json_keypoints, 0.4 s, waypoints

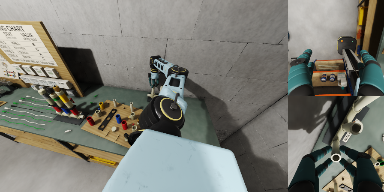R 177 -768 154, 0 2 -100, -59 81 1, 17, tips 19 -17 131, 19 16 131, -19 16 131, -19 -16 131. L 291 258 396, 0 0 -100, 0 -100 0, 112, tips 19 66 131, 19 -66 131, -19 -66 131, -19 66 131. Base. Head -74 43. Camera 74 -82 662, 20 -71 -68, -96 -27 0
{"right": {"points": [177.3, -769.6, 274.2, 188.1, -782.7, 154.0, 166.5, -752.8, 154.4], "thumb": [18.7, -16.9, 130.7], "index": [18.6, 16.2, 130.8], "middle": [-18.6, 16.1, 130.7], "ring": [-18.6, -16.5, 131.0]}, "left": {"points": [291.8, 258.3, 516.1, 291.6, 192.6, 396.0, 291.4, 324.3, 396.1], "thumb": [18.6, 66.1, 131.0], "index": [18.6, -66.1, 131.0], "middle": [-18.6, -66.1, 131.0], "ring": [-18.6, 66.1, 131.0]}, "base": [0.0, 0.0, 0.000], "head": [-1.300, 0.747]}

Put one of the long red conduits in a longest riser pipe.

{"right": {"points": [193.3, -722.2, 320.6, 209.8, -745.0, 200.2, 174.9, -696.7, 201.0], "thumb": [18.7, -27.9, 130.7], "index": [18.6, 28.2, 130.8], "middle": [-18.6, 28.1, 130.7], "ring": [-18.6, -28.5, 131.0]}, "left": {"points": [291.2, 258.7, 516.1, 291.1, 192.8, 396.2, 290.9, 324.5, 396.1]}, "base": [0.5, 0.5, -0.001], "head": [-1.297, 0.747]}
